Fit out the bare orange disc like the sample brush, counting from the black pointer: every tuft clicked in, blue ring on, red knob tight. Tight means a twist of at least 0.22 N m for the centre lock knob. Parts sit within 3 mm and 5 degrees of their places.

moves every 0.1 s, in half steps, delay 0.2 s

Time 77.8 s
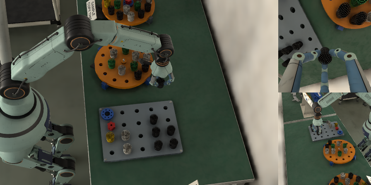C557 R531875508500600500574500567027t500481646i518511646m479512646e452777490

R467500601502516502500
R467500603500518502500
R467500601500518500500
R467500603502516500500
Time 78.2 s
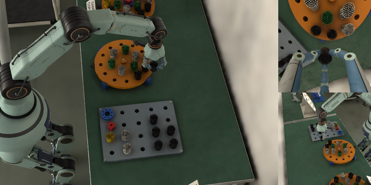C557 R524875531500600499582501557027t500481646i518511646m479512646e449777500

R467500601502516500500
R469500601502516500500
R470502591502516500500
R478506572502512500500i466479474m536480474
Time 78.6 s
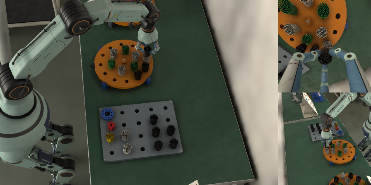C557 R516875553500600500589500546027t500481646i518511646m479512646e447779510

R487510545500508500500
R494508521
R497504506502500500500
hold
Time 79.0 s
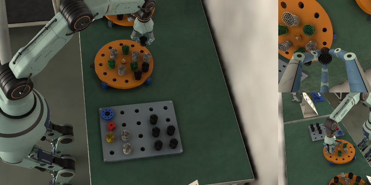C557 R513876565500600499592500540027t500481646i519511646m480512646e447782516

hold
hold
R498526498
R494550495
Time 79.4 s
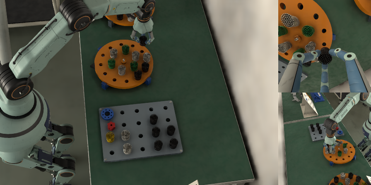C557 R513876565500600500592500540027t500481646i519511646m480512646e447782515

R496554498i465480474
R500546500
R500534500
R500526500
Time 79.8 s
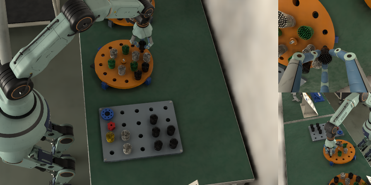C557 R512887564500600500592500540027t500481646i519511646m480512646e449786517

R500524500
R500524500
R500520500
R500524498
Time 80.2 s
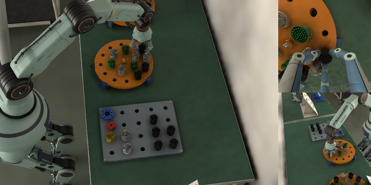C557 R512892564500600500592500540027t500481645i519511646m480512645e450788518

R500524498
R500522498m534479475
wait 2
R502510498t500514493i480489489m519489490
R500500498t500501500i499500500m501500500
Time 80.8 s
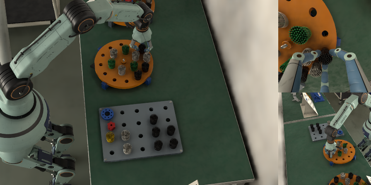C557 R512892564501600501592499540027t500481645i519511646m480512645e450788518

R500498498t500498500i501501500m499501500
R500494498t500496500i503502500m497502500
R502472498t500490500i507504500m493504500
R502446496t500489501i508505500m491504501
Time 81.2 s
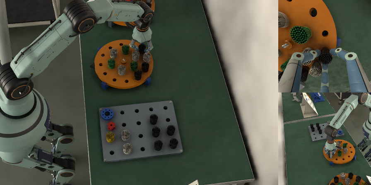C557 R512892564500600500592500540033t500478646i522513647m478514646e450787517

R503436474t500492501m495502501
R506440446500498500500i503502500
R511462421500496500500m500499500
R512488405i499499500
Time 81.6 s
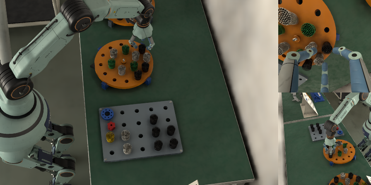C557 R513879558501600501591499541051t500468646i529517647m471517647e446780512

R515500399498498500500
R515500399498496500500
R515500399
R515500399498496502500
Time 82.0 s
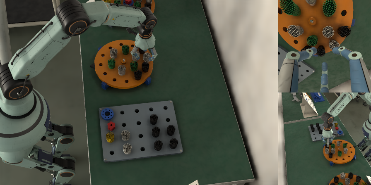C557 R516878537501600500590499543050t500468646i529516647m471517646e446774502

R515500397
R515500399500496500500
R515502397
R515500397498496500500
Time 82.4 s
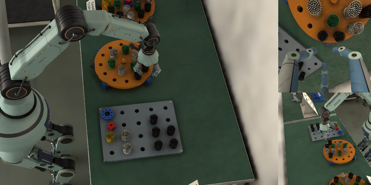C557 R519878514500600501589500546050t500468646i528516647m471517646e446771492

R515500401498496500500
R515500399498496500500
R515500399
R515504401498498500500
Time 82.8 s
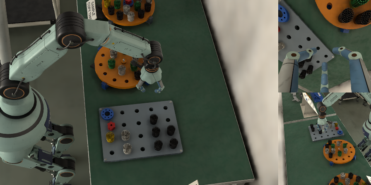C557 R523878491500600501588500548050t500468646i528516647m471516646e447770483

R514522409498496500500
R512540425
R507546454
R502542480
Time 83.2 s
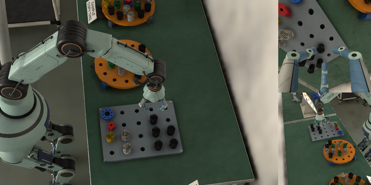C557 R525882472500600500586500550050t500468646i528516647m471516646e450773475

R500524496
R500508500
R500502500
hold
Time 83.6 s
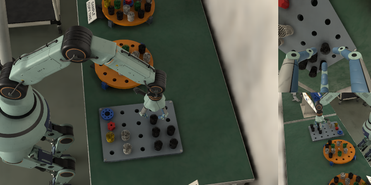C557 R526888469500600500586500550050t500468646i528516647m471516646e453776474

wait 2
R502528500t500505500i496498500m504498500
R504554502
R504554502t500505500i496498500m504498500
R502538500t500505500i496498500m504498500
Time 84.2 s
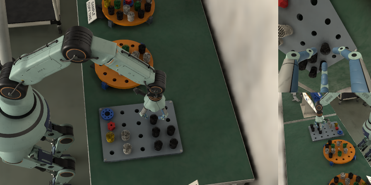C557 R526892469500600500587500550046t500470646i527515647m473516646e455779474

R498520500t500505500i496498500m504498500
R500506500t500505500i496498500m504498500
R500500500t500505500i496497500m504498500
Rt500502500i496497500m504497500
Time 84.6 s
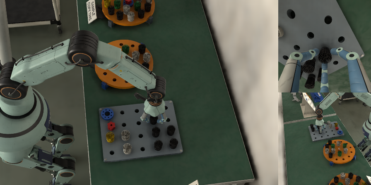C557 R526899469500600500586500550035t500476646i522513647m477513646e458782474

Rt500506498i492495497m508495497
R500496500t500517492i478487488m522487488
R500472500t500527484i467481476m533481476
R500442500t500529482i465480473m535480473
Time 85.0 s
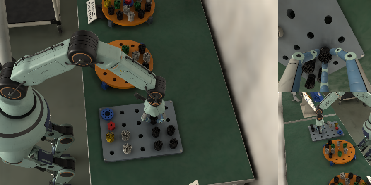C557 R526899469500600500586500550031t500478647i521512647m479512647e457781474

R498418504500498500500t500528483i465481474m534480475
R497408512500496500500
R492418539500488500500m533479475
R483442569500480500500
